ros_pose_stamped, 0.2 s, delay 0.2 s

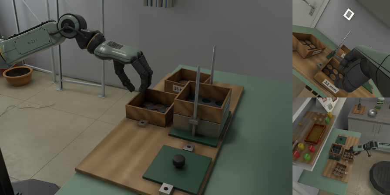R 572 94 98, 34 -1 -94, 94 -3 34, 28, tips 19 33 149, 27 80 150, 5 80 150, -16 81 145. Camera 834 -695 505, -25 84 -48, 96 28 -1
pose: {position: {x: 0.5720, y: 0.0937, z: 0.0978}, orientation: {x: 0.708, y: 0.685, z: 0.119, w: 0.122}}
gripper: {position: 0.0278}
thumb: {thumb_x: 0.0192, thumb_y: 0.0327, thumb_z: 0.1486}
index: {index_x: 0.0275, index_y: 0.0795, index_z: 0.1501}
middle: {middle_x: 0.0053, middle_y: 0.0796, middle_z: 0.1497}
ring: {ring_x: -0.0161, ring_y: 0.0809, ring_z: 0.1452}

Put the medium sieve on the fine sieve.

pose: {position: {x: 0.5643, y: 0.0954, z: 0.0933}, orientation: {x: 0.709, y: 0.685, z: 0.115, w: 0.120}}
thumb: {thumb_x: 0.0194, thumb_y: 0.0330, thumb_z: 0.1486}
index: {index_x: 0.0274, index_y: 0.0791, index_z: 0.1501}
middle: {middle_x: 0.0053, middle_y: 0.0790, middle_z: 0.1497}
ring: {ring_x: -0.0160, ring_y: 0.0806, ring_z: 0.1452}
